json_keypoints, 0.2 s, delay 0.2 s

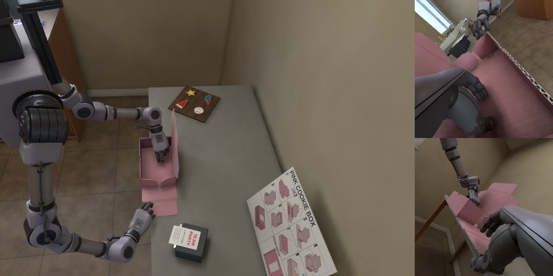R 263 -282 13, 51 43 -74, 57 48 67, 52, tips 15 13 125, 24 80 125, 5 80 125, -11 40 66, -27 37 60. L 436 -19 18, 9 -4 -100, 20 98 -2, 41, tips 14 -19 124, 23 -75 125, 5 -75 125, -11 -40 67, -27 -38 60. Base. Camera 121 -887 1252, 37 54 -76, 87 -48 8
{"right": {"points": [201.9, -333.5, 101.5, 243.0, -298.7, -11.6, 283.8, -264.4, 36.6], "thumb": [15.4, 13.4, 124.5], "index": [23.5, 80.4, 125.2], "middle": [5.0, 80.2, 125.2], "ring": [-11.3, 40.0, 66.2], "little": [-27.0, 37.4, 59.6]}, "left": {"points": [424.9, -14.4, 137.1, 441.6, 10.6, 17.0, 429.4, -49.1, 18.3], "thumb": [14.1, -19.2, 123.6], "index": [23.0, -74.8, 125.1], "middle": [5.0, -75.4, 124.9], "ring": [-11.3, -40.4, 66.5], "little": [-27.1, -37.8, 59.5]}, "base": [0.0, 0.0, 0.000]}

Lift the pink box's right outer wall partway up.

{"right": {"points": [215.2, -325.3, 101.4, 255.9, -290.8, -12.0, 296.8, -256.3, 36.0], "thumb": [15.5, 12.7, 124.6], "index": [23.5, 80.3, 124.5], "middle": [5.0, 81.1, 125.4], "ring": [-11.3, 40.0, 66.9], "little": [-27.1, 37.6, 60.0]}, "left": {"points": [420.1, -12.4, 125.5, 436.0, 12.7, 5.0, 423.2, -49.0, 7.0], "thumb": [16.0, -17.2, 124.6], "index": [22.8, -74.8, 125.4], "ring": [-11.3, -40.5, 67.1], "little": [-27.4, -37.8, 58.7]}, "base": [0.1, 0.0, 0.000]}
